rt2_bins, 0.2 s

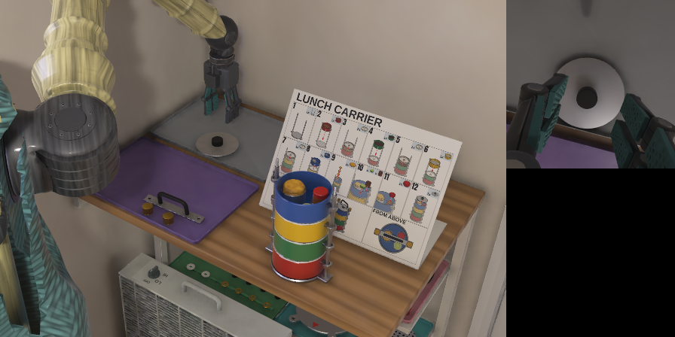R 761 -584 970, 1 0 -100, -73 -68 -1, 57. Base. Camera -882 -268 1985, 79 -20 -59, -23 -97 2

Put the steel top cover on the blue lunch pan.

0 122 134 110 128 128 128 146 128 128 128
